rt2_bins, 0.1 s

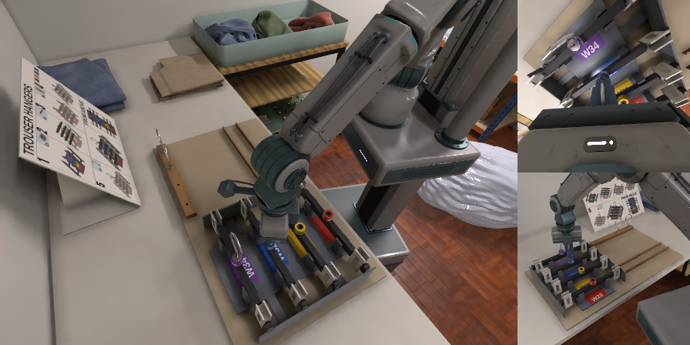R 500 354 119, -1 0 -100, -25 -97 1, 4. Base. Camera 602 630 647, -16 -64 -75, -98 20 4

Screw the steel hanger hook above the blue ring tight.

0 128 128 127 128 128 82 255 128 128 128
